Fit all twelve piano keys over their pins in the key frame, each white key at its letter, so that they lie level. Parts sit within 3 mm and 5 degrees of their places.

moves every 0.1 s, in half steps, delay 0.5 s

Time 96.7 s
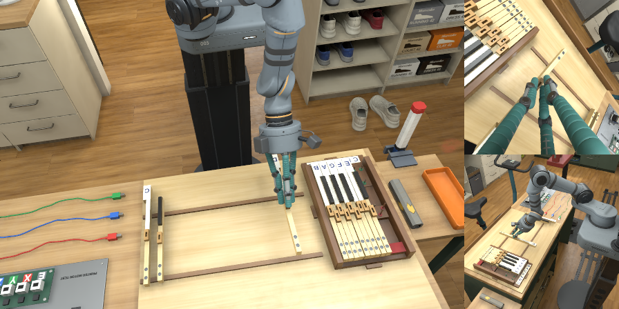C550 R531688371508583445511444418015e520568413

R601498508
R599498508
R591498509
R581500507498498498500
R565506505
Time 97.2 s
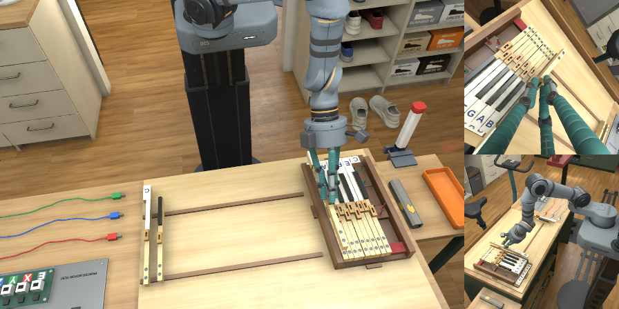C550 R559688373509583444510444418015e539570421

R546510502
R530512502
R516514501
hold
R500502500
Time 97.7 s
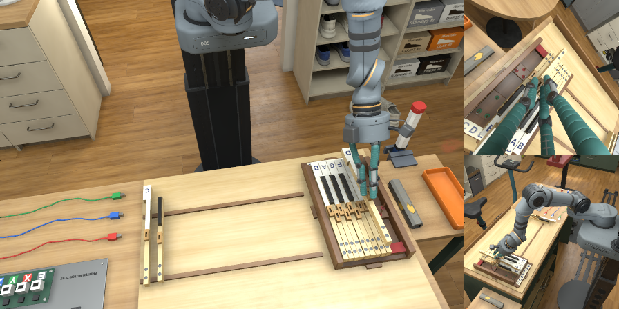C550 R583689376509582443510442419015e555573428

hold
hold
hold
R500502500
R500508500
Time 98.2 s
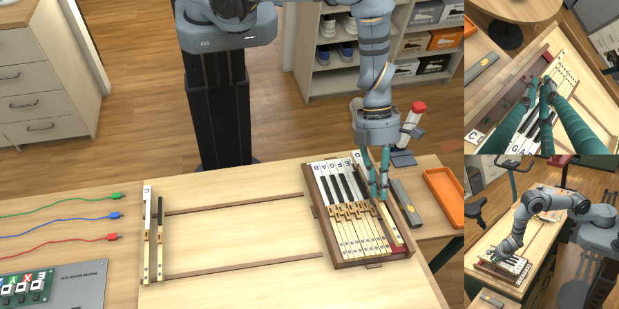C550 R589691376510581443510442419015e560578430

R500510500498500500500
R500510500
R500512500
R500512500
R500510500
R500510500
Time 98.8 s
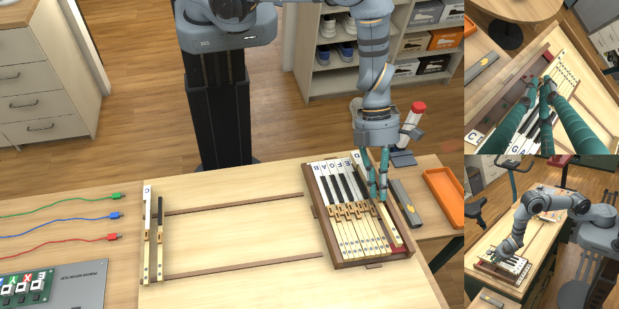C550 R589693376510581442510442419015e560579430

R500510500
R500510500
R500510500
R500510500
R500510500
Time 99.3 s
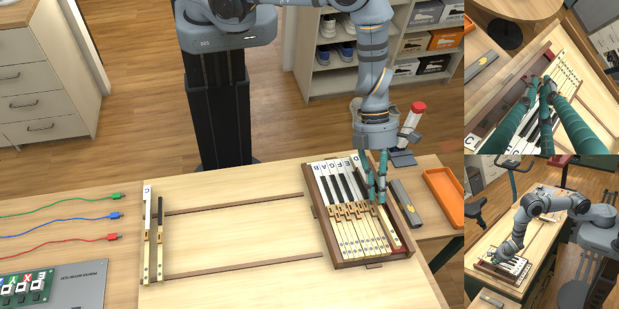C550 R589696376510581442510441420015e561582430

hold
hold
hold
R500500500500500500510
R500500500500500500504
